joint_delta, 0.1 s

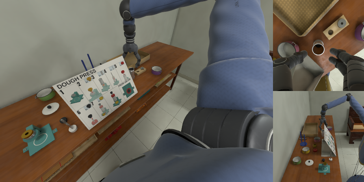R joints 132 46 -132 107 -73 23 -96, 737 -372 945, 1 0 -100, -51 -86 0, 70, tips 0 -47 176, 15 45 178, -15 46 178. Torso joints 537. Base. Camera 124 -48 1353, 58 -36 -73, -52 -85 0

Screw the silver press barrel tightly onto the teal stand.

R496500500500502497501499t500502500i500498500m500498500 B500500500
